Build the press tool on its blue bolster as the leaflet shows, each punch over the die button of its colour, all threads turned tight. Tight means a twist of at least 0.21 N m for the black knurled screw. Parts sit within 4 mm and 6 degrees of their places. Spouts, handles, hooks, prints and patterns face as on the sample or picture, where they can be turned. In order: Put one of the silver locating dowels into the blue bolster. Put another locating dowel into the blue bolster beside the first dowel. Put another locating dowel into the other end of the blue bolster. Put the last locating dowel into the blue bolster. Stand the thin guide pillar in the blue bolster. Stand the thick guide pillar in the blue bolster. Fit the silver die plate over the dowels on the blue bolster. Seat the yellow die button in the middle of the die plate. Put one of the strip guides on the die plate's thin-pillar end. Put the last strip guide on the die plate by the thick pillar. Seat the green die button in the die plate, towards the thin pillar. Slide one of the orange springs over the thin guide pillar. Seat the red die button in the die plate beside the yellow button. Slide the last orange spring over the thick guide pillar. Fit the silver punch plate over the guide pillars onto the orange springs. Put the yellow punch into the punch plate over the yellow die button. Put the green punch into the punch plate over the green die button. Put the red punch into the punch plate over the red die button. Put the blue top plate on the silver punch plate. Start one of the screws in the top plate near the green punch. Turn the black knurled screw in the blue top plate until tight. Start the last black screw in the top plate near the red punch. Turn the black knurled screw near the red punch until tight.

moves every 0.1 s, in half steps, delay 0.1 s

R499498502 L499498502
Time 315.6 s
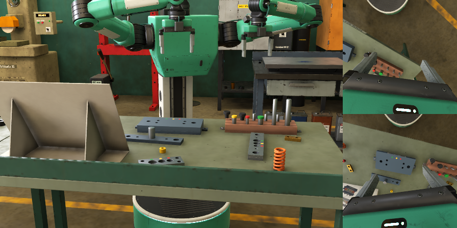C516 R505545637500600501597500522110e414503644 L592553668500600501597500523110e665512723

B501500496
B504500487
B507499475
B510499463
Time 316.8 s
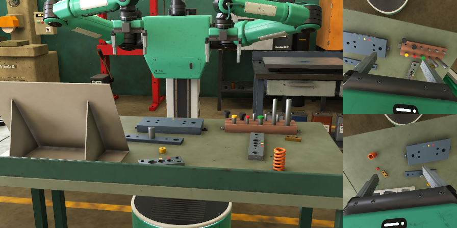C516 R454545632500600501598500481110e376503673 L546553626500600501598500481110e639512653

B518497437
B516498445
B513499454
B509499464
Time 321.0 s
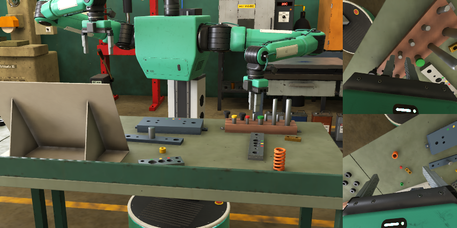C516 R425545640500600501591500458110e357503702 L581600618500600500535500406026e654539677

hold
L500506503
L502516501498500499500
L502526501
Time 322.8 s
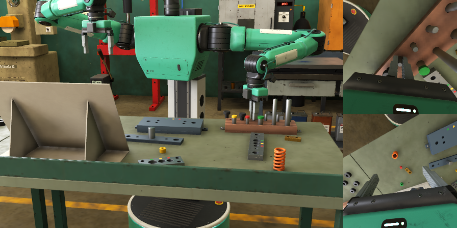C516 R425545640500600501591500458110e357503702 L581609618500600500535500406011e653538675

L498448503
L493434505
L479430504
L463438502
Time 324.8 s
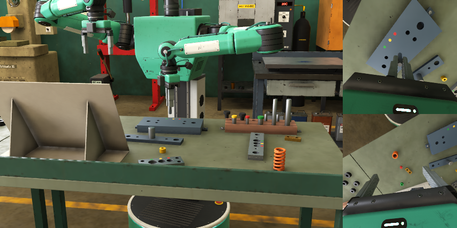C516 R425545640500600501591500458110e357503702 L495595617501600500535500406011e585527599

L456514501e450504489
L482518501
L496512499
L500502500
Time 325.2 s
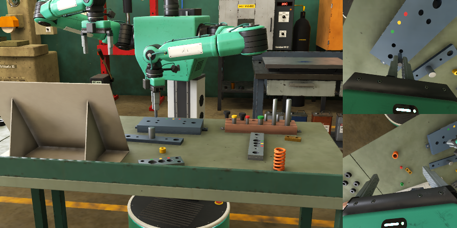C516 R425545640500600501591500458110e357503702 L483598617501600500535500406011e573529596

hold
hold
hold
hold
L504498501
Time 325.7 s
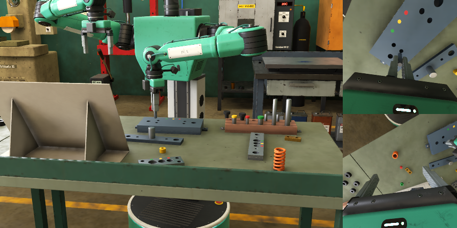C516 R425545640500600501591500458110e357503702 L483599617500600500535500406011e573529596

hold
hold
hold
L503508500
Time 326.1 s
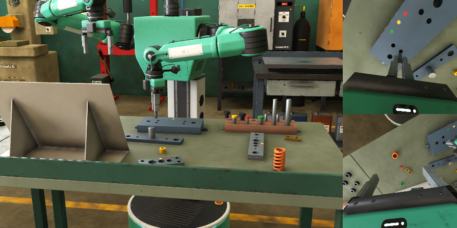C516 R425545640500600501591500458110e357503702 L484599617500600500535500406011e573529596

L506518499
L504520501502500501500
L503520500
L503518500
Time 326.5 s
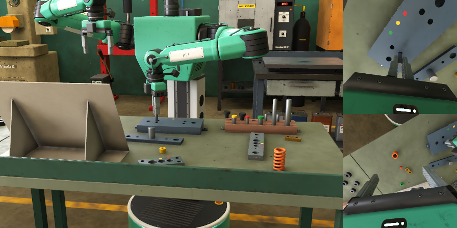C516 R425545640500600501591500458110e357503702 L484603617500600501535501406011e574531596

L502516501
L500520503
L500530503
L502534501
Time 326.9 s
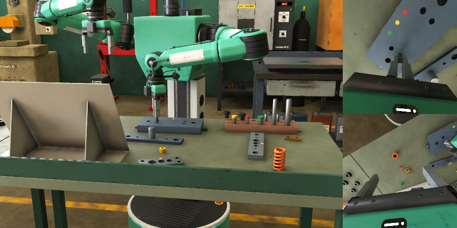C516 R425545640500600501591500458110e357503702 L484605617500600500535500406011e574533596

L503540502
L503542502
L503540502
L503536502
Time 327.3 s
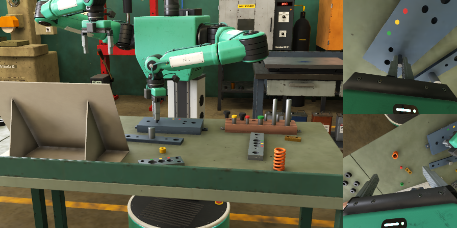C516 R425545640500600501591500458110e357503702 L484608616500600500535500406011e574534596

hold
hold
L503518502
L503510502
L503504502e496496499
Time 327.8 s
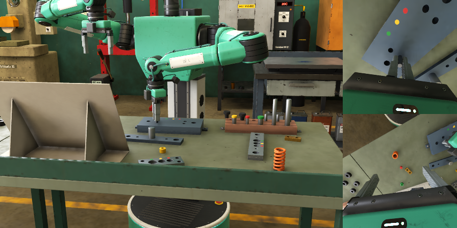C516 R425545640500600501591500458110e357503702 L484609616499600500535500406011e574535596

L503500502501500498510
L503500502500500500509
hold
hold
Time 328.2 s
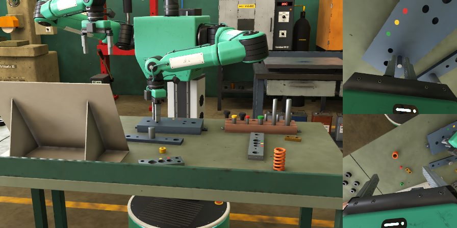C516 R425545640500600501591500458110e357503702 L484609616499600500535500406020e574534596

hold
L500498503
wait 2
L500484503
L503468502
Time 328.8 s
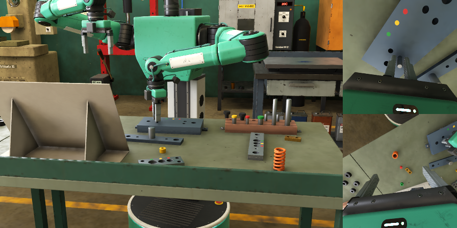C516 R425545640500600501591500458110e357503702 L484608617500600500535500406020e574534596

L512456501
L523452503500496500500
L552464502500488500500
L580484502500484500506
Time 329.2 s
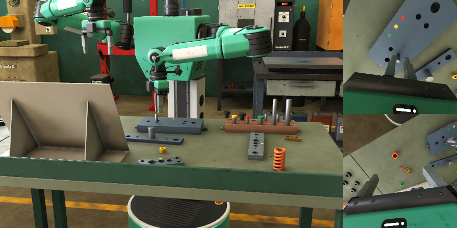C516 R425545640500600501591500458110e357503702 L488599617499600500537500407020e577530597

L600494502500480500500e600496535
L608496501501478498500e612496545
L611498501501478498500e614504556
L611498501500476500500e609508568
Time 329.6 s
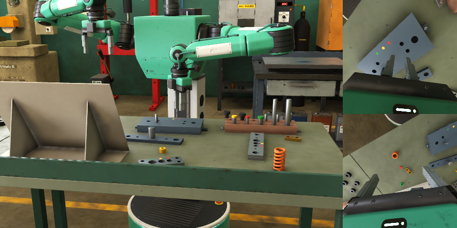C516 R425545640500600501591500458110e357503702 L510598616499600500551501414026e599529605

L611498501498476499500e612510578
L612496504500478497500e607512587
L612496504501478498500e601512597
L610498502500476500500e591512607
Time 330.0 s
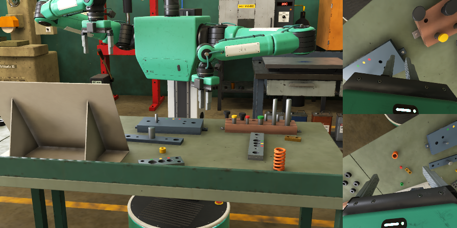C516 R425545640500600501591500458110e357503702 L535597617500600500566500424026e625531623

L610498502500476500500
L610496502501478498500
L611496501500478497500
L611496501498476499500
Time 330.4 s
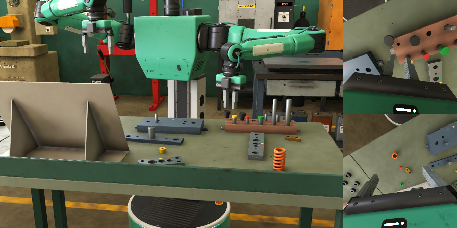C516 R425545640500600501591500458110e357503702 L560597616499600500578501437026e644535649

L610496502500476500500
L606496504501478498500
L593498502500480497500e516518584
L573502501498484499500e507512562
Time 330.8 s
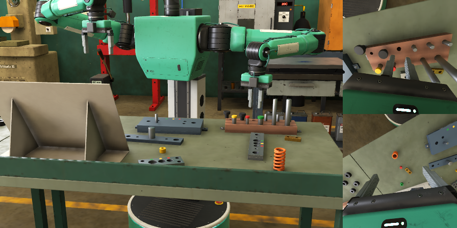C516 R425545640500600501591500458110e357503702 L584596616499600500588501452026e653538676

L544510502498490499500e503506535
L520516503
L506510502
hold
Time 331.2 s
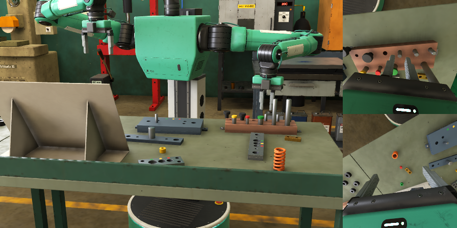C516 R425545640500600501591500458110e357503702 L593599616500600500591500458026e655540686

hold
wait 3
L496498502
hold
hold
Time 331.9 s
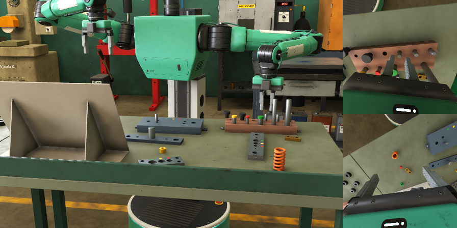C516 R425545640500600501591500458110e357503702 L592599616500600500591500458026e655540686

hold
L499506502
L500518503
L500530503
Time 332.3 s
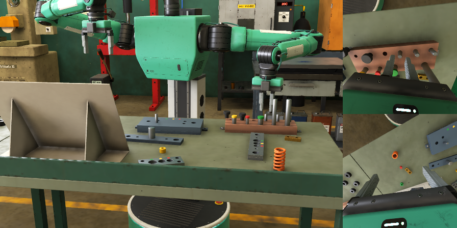C516 R425545640500600501591500458110e357503702 L592601616500600500591500458026e655540686

L499536502502498501500
L499532502
L499522502500500500500
L499510504
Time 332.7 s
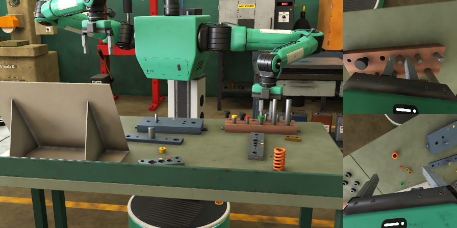C516 R425545640500600501591500458110e357503702 L592608616499600501591501458026e655539684

hold
L500498503
L499498502498500499474
L499498502
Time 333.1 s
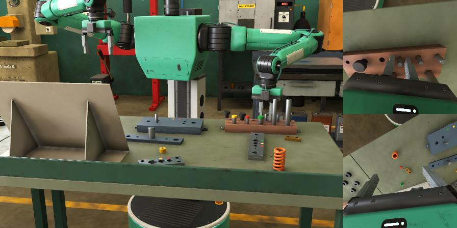C516 R425545640500600501591500458110e357503702 L592609616500600500591500458026e655539684

L499498502500500500500
hold
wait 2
L499486502
L499470502
